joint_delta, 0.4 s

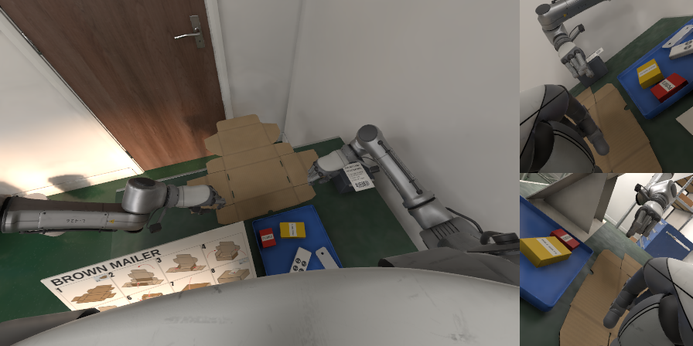R joints 10 39 -11 100 91 -90 -76, 469 -278 54, -4 24 -97, -15 96 25, 10, tips 17 32 123, 18 69 124, 7 47 80, -11 43 72. L joints 51 62 -104 116 -11 -1 57, 411 101 78, 4 -25 -97, -12 96 -25, 10, tips 17 -32 122, 18 -69 124, 7 -47 80, -11 -44 72. Torso joints 823. Base. Head -9 57. Camera 123 -11 728, 53 -8 -84, -15 -99 0

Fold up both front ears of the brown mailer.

R500500500500500500500499t500500500i500500500m500500500r500501500 L463482519471500499490499t500500500i500500500m500500499r500499500 B500500500 E499500
